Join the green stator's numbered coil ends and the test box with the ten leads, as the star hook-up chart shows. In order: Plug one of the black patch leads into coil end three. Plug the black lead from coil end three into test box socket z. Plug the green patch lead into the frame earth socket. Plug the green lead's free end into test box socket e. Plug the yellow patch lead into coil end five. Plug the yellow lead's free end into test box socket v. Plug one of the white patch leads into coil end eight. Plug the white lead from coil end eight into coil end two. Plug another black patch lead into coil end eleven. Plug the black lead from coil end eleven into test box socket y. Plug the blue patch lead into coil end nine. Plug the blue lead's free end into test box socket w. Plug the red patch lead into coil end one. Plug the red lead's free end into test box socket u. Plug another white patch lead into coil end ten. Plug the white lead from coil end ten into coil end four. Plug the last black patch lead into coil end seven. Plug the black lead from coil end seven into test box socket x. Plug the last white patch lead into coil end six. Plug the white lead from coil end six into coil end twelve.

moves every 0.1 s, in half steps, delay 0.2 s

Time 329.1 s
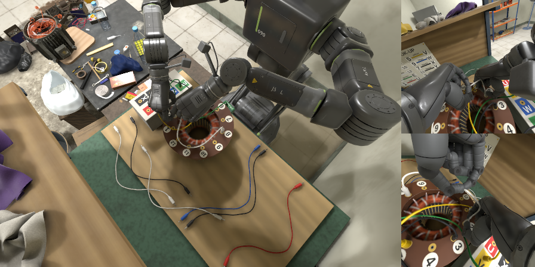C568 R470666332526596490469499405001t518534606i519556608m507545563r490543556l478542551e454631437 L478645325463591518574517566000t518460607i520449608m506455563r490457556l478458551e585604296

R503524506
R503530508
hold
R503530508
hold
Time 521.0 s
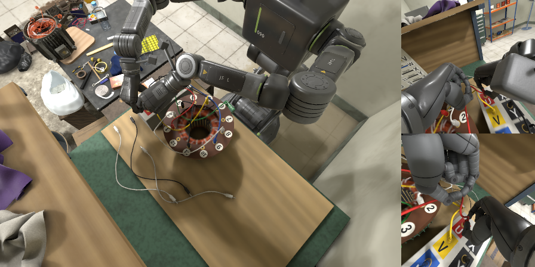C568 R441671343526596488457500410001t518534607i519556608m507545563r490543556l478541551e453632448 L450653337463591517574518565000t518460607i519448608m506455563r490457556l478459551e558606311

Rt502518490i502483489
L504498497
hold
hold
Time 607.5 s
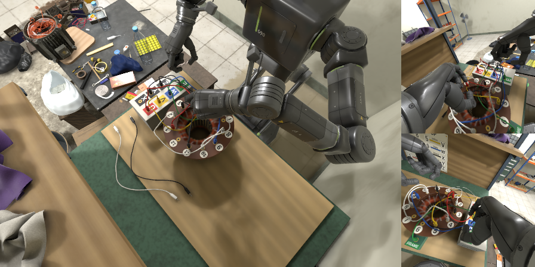C568 R482641363521594473421500439014t518526607i517568608m506543574r490540566l478539560e456607461 L496634325483591537598517502014t517474606i517432608m506457574r490460566l479461559e594634290

hold
hold
R503496499 L502500501
hold
R500498500
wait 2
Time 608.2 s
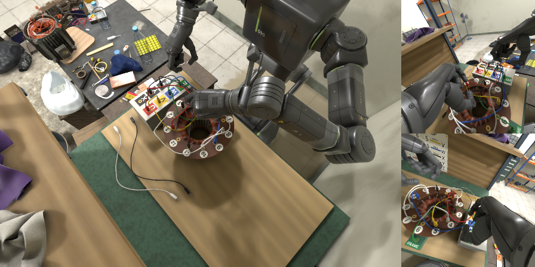C568 R482640362521594473421500439014t518526607i517568608m506543574r490540566l478539560e456606461 L496634325483591537598517502014t517474606i517432608m506457574r490460566l479461559e594634290

L519502476501494498500
L537506447502488496500
L552512423503480495500e567500492
R509498500 L558514411502478492500
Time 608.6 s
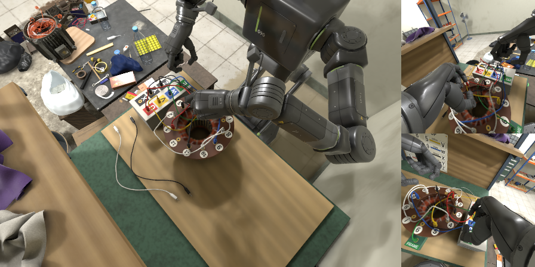C568 R482641363521594473421500439014t518526607i517568608m506543574r490540566l478539560e456607461 L497634324483591537599517504014t517474606i517432608m506457574r490460566l479461559e595634290

R531500501500492500500 L561518405502476492500
R558502501500484500500 L557522404502476492500
R585504502500476500500 L548532403502476492500
R603506502500470500500e502486465 L538540402501476494500
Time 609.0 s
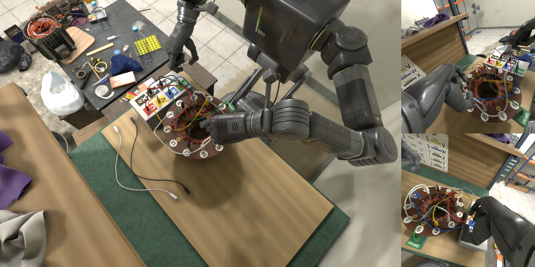C568 R484641362521594473422500438014t518526607i517568608m506543574r490540566l478539560e456606461 L508637306482592536597512519014t517474606i517432608m506457574r490460566l479461559e609634289

R608508500500468500500e505480455 L525554405501478494500e532510503
R608512496500470500500 L514562408501480494500
R604520487500472500500 L502568415501482494500
R601534479501476498500 L493576419501482494500
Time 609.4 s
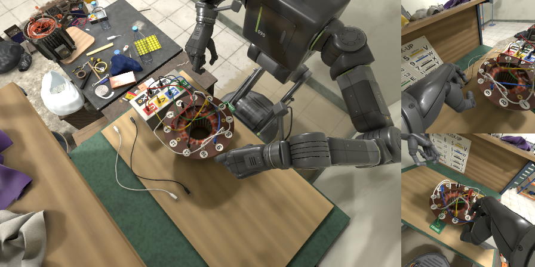C568 R504642363526594478435500424014t518526607i517568608m506543574r490540566l478539560e457604454 L516646286480592534593507535014t517474606i517432608m506457574r490460566l479461559e619637289

R592544467501482498500 L484580424500484496500
R583550458500488500500e524504393 L477580427500486496500
R572558449498492499500e531516394 L468582436500486496500
R565562444e533522398 L454582446499486497500
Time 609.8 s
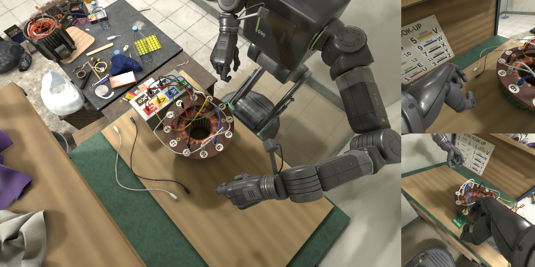C568 R524649358529594483449500414014t518526607i517568608m506543574r490540566l478539560e459602436 L515662269480592533589503546014t517474606i517432608m506457574r490460566l479461559e617641290

R559566443 L435582468499490497500
R554564445 L420572490498494499500
R546556452 L409562513498496499500
R535542464 L407552526
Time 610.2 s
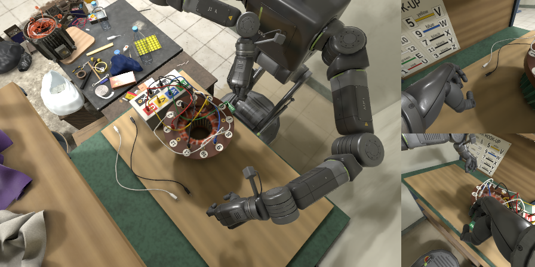C568 R538662346530594484452500412014t518526607i517568608m506543574r490540566l478539560e466607414 L506679257480592533585500553014t517474606i517432608m506457574r490460566l479461559e605646290

R519522481 L416540531
R507506495 L434530526e439504518
L462514516
L486502509
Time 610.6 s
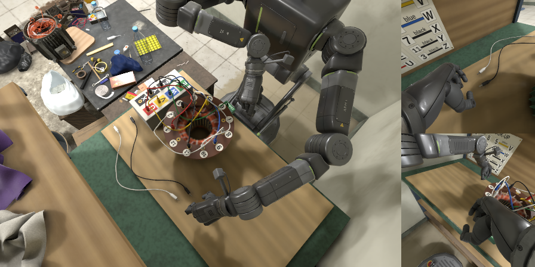C568 R546671338530594484452500412014t518526607i517568608m506543574r490540566l478539560e473613403 L489691260480592532584499555014t517474606i517432608m506457574r490460566l479461559e588651294

hold
hold
hold
hold
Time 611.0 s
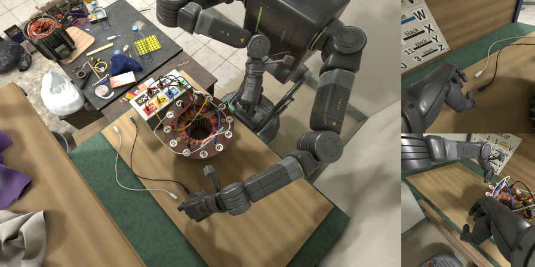C568 R546671338530594483452500412014t518526607i517568608m506543574r490540566l478539560e473613402 L484693261479593532584500555014t517474606i517432608m506457574r490460566l479461559e584651295

R497498505 L497496505
R497498505 L497494505
hold
hold
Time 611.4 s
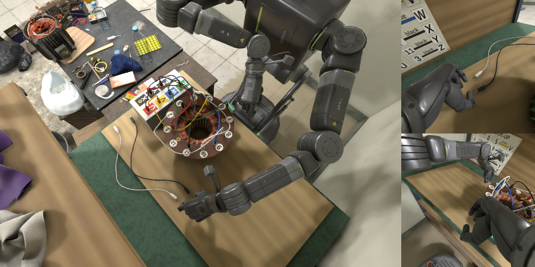C568 R546671338530594483452500412014t518526607i517568608m506543574r490540566l478539560e473613402 L484693262479593532584500555014t517474606i517432608m506457574r490460566l479461559e584651295

hold
L490520519500494500500t500499500i500501500
L480542537500490500500t500496499i500504499m500500498r500500498l500500499
L479556541500490500500t500499500i500501500m500500501r500501500l500501500
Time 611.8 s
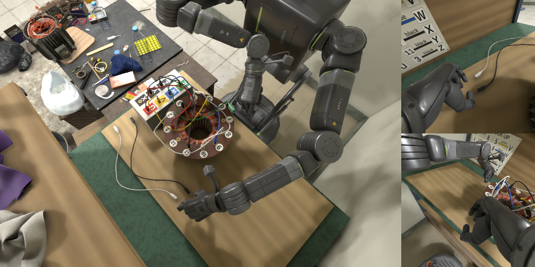C568 R545671338530594483452500412014t518526607i517568608m506543574r490540566l478539560e472613403 L483693262479593531583500555014t517474606i517432608m506457574r490460566l479461559e584650295

L484550530500492500500m500500501r500500501
L491540518r500500501
L497530510
L500514504
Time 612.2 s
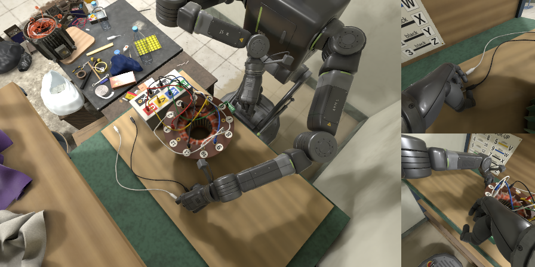C568 R545671338530594483452500412014t518526607i517568608m506543574r490540566l478539560e472613403 L480704268478593530580499560012t517472606i517434608m506457574r490460566l478461559e583655297

L501504503
Lt500498500i500503500
Lt500495500i500505500
hold
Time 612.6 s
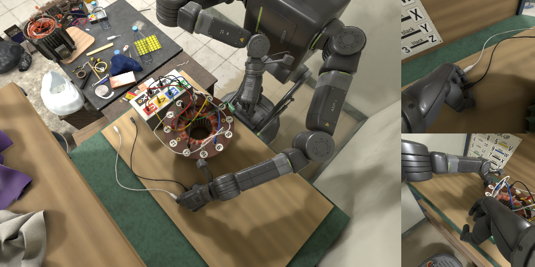C568 R546671338530594483452500412014t518526607i517568608m506543574r490540566l478539560e473613403 L479707269477592530580500561012t517472606i517434607m506457574r490460566l478461559e583657298

Li500505501
Lt500498501i501504501
Li501505500
Lt500498500i501505500
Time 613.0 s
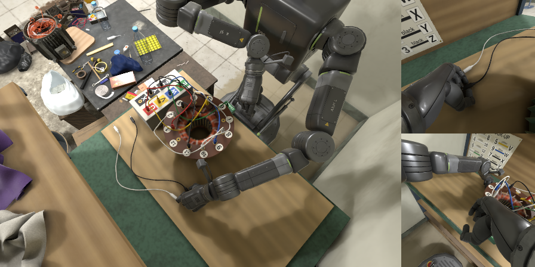C568 R545671338530594483452500412014t518526607i517568608m506543574r490540566l478539560e472613403 L479707269477592530580500561005t518468606i518439608m506457574r490460566l478461559e583657298

Lt500497500i500505500
Lt500501500i500501500
Lt500499499i500502499m500500499r500500499l501499499
Lt501496498i501504497m500500497r500500497l501499498
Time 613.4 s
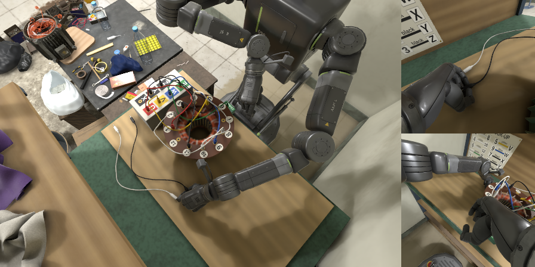C568 R545671338530594483452500412014t518526607i517568608m506543574r490540566l478539560e472613403 L479707269477592530580500561002t518466606i519443608m506457574r490460566l478461559e583657298

Lt501495497i501505497l501499497
Lt500495498m500500497r500500497
Lt500495498i501506498m500500497r500500497l500500498
Lm500500497r500500497l500500498
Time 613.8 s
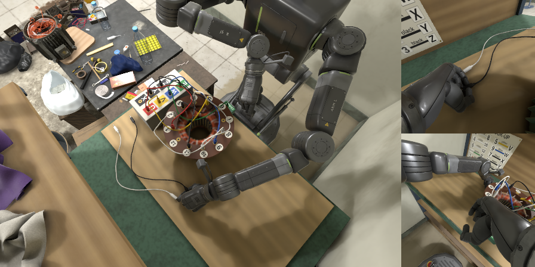C568 R545671338530594483452500412014t518526607i517568608m506543574r490540566l478539560e472613403 L479707269477592530580500561001t518465605i519443607m506457572r490460563l479460557e583657298

Lm500500497r500500497l500500498
hold
L501498503m500500497r500499497l500499498
L505482498
L511466492m500500497r500499498l500499498
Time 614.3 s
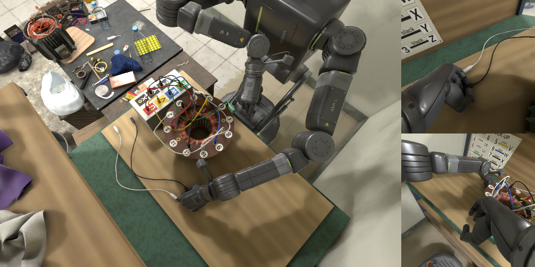C568 R545671338530594483452500412014t518526607i517568608m506543574r490540566l478539560e473613403 L479707269477592530580500561000t518465605i519444607m506456568r490460560l479460554e583657298

L525456475t500496499i500505498m500500497r500499498l500499498
L540462462t500498499i500503498m500499498
L556474446t500499500i500502499m500499500r499499500l500500501
L564484439m500500502r500499502
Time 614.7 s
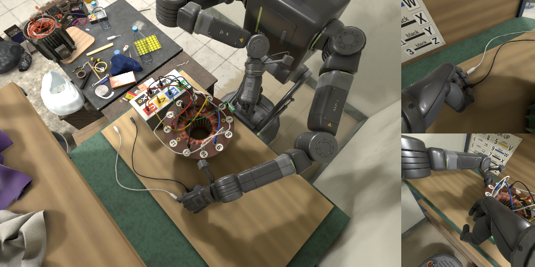C568 R545671338530594483452500412014t518526607i517568608m506543574r490540566l478539560e473613403 L481702266477593530580500561000t518465606i519444608m506456564r490459557l478459552e585655296

L567492436e533488488
L567492436498498499500t500498499m500500502r500500502l501501501
L567492438498496499500
L572492441498494499500
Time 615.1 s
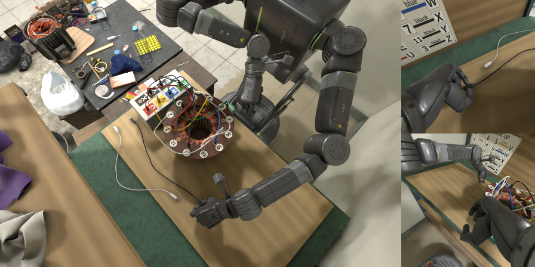C568 R546671338530594483452500412014t518526607i517568608m506543574r490540566l478539560e473613403 L494699254477593530580500561001t518466606i519443608m506456565r490458558l478459553e592653294

L576494445497492496500
L580496451496488495500
L583498458496484495500
L585500463494480495500
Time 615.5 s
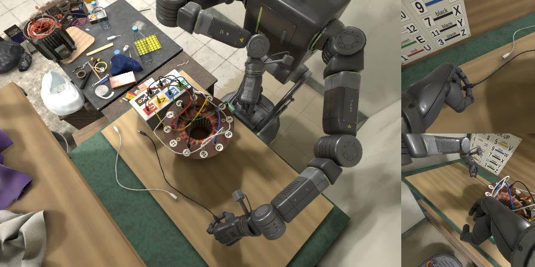C568 R545671338530594483452500412014t518526607i517568608m506543574r490540566l478539560e472613403 L508698241477593528577500564001t517466606i519443608m506456566r490458559l479460553e599652292

L585498468494476495500
L586500473495474493500e572486501
L592498485495472493500e583480505
L592500501493470492500e588476508
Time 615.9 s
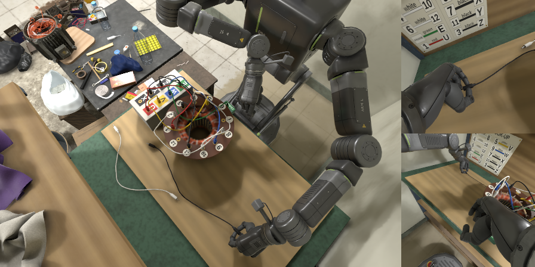C568 R546671338530594483452500412014t518526607i517568608m506543574r490540566l478539560e472613403 L525698233477595522568499574001t517466606i519443608m506456566r490458559l479460553e612651291

L587502523494470490500
L582500541496468491500i501503498
L574500557497468492500t501497498i501504498r500500499l500499500
L568500569497468494500t501496498m500500499r500499498l500499499
